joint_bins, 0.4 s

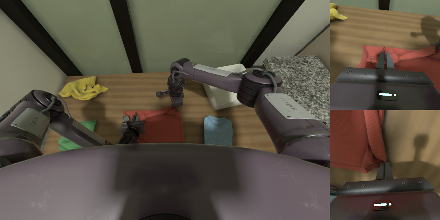R joints 64 12 -93 62 -71 -17 29, 489 -54 20, -3 -1 -100, 95 31 -4, 3. L joints 57 30 -147 104 81 -67 64, 399 159 46, 82 4 -57, 5 -100 0, 5. Torso joints 814. Base. Head 0 64. Camera 118 1 724, 43 0 -90, 0 -100 0

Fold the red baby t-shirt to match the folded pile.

128 144 135 149 133 115 152 0 128 128 128 128 128 128 128 15 128 128 128 128 128 128
